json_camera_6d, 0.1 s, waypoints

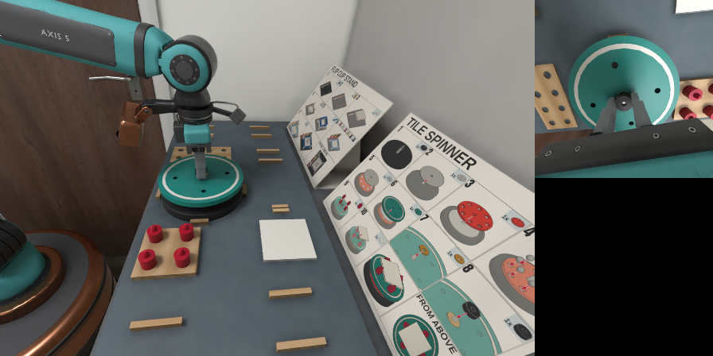R -152 -21 570, -7 81 59, 25 58 -77, 26. Base. Camera 422, 7 -80 -59
{"arm": {"position": [-0.152, -0.021, 0.570], "rotation": [0.966, -0.088, 0.244, 0.249, 0.585, -0.772], "gripper": 0.026}, "base": [0.000, 0.000, 0.000]}

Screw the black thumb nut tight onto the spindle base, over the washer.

{"arm": {"position": [-0.152, -0.021, 0.570], "rotation": [0.849, -0.258, 0.462, 0.524, 0.533, -0.665], "gripper": 0.036}, "base": [0.000, 0.000, 0.000]}
